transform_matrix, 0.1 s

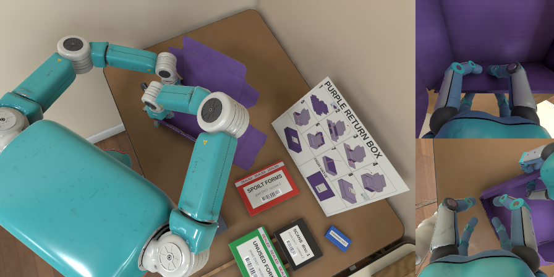R 371 87 104, 5 20 -98, 39 -91 -16, 44, tips 0 -29 123, 29 0 123, 0 29 123, -29 0 123. L 495 112 40, 0 -1 -100, -69 -72 0, 12, tips 0 14 118, 15 0 119, 0 -11 118, -11 0 117. Base. Camera 122 -297 1018, 28 18 -94, 53 -85 -1
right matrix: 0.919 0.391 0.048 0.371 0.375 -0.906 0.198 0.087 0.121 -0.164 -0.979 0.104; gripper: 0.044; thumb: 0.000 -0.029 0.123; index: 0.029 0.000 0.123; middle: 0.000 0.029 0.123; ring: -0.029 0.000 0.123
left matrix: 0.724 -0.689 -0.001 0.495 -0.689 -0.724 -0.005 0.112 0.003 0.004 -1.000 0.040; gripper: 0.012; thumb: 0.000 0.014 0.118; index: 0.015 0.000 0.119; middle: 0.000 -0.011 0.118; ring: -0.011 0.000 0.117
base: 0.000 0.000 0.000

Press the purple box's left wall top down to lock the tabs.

right matrix: 0.919 0.391 0.052 0.371 0.374 -0.906 0.200 0.095 0.125 -0.165 -0.978 0.097; thumb: 0.000 -0.028 0.123
left matrix: 0.726 -0.688 -0.001 0.495 -0.688 -0.726 -0.005 0.112 0.003 0.004 -1.000 0.040; gripper: 0.000; thumb: 0.000 0.004 0.112; index: -0.005 0.001 0.105; middle: 0.000 0.004 0.107; ring: 0.004 0.000 0.107
